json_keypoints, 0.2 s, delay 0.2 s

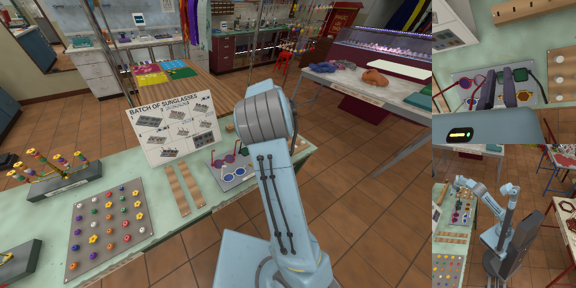R 635 203 170, 32 31 -89, 70 -72 -1, 14. Base. Head 15 46. Camera 18 205 613, 67 18 -72, 26 -97 0
{"arm": {"points": [597.0, 164.9, 277.6, 623.1, 214.8, 170.3, 646.9, 190.5, 170.1]}, "base": [0.0, 0.0, 0.000], "head": [0.258, 0.802]}

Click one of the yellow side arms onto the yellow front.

{"arm": {"points": [700.7, 144.5, 263.8, 731.4, 198.1, 159.6, 755.2, 173.8, 159.6]}, "head": [0.256, 0.802]}
